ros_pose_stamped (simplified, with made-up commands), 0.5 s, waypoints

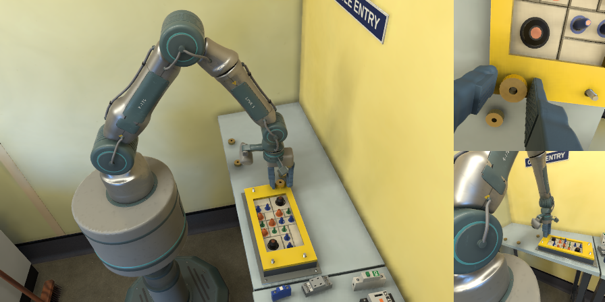R 473 -186 62, 0 1 -100, -88 47 0, 39. Base. Camera 40 -889 973, 27 69 -67, 89 -45 -11
pose: {position: {x: 0.4734, y: -0.1860, z: 0.0616}, orientation: {x: -0.517, y: 0.856, z: 0.001, w: 0.003}}
gripper: {position: 0.0387}
base: {forward: 0.0000, left: 0.0000, turn_left: 0.000}

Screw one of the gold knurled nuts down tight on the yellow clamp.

pose: {position: {x: 0.4752, y: -0.2043, z: 0.0618}, orientation: {x: -0.885, y: 0.465, z: -0.001, w: 0.003}}
base: {forward: 0.0002, left: 0.0001, turn_left: 0.000}
